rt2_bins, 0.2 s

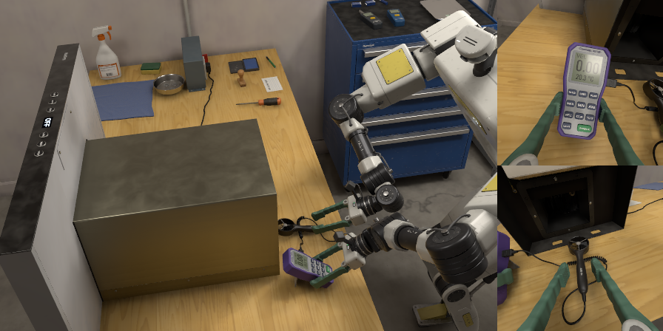R 596 -5 46, 88 -18 -43, -20 -98 0, 46. L 648 194 42, 76 -11 -64, -14 -99 0, 66. Camera 916 1229 1338, -7 -77 -63, -99 14 -6

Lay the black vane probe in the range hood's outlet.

0 131 127 116 128 128 128 161 128 128 128 128 128 128 134
